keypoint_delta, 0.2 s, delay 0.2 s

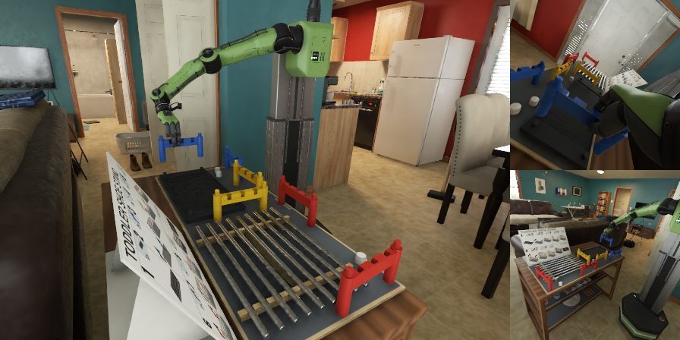R -324 280 1082, 10 98 -19, 51 -22 -83, 12, tips 15 40 125, 21 68 127, 3 66 131, -10 40 66. Base. Camera 441, 1 34 94, 100 -3 0

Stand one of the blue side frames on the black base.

R499541499507497490495502511t501525490i499487497m501489497r500500500 B500500500
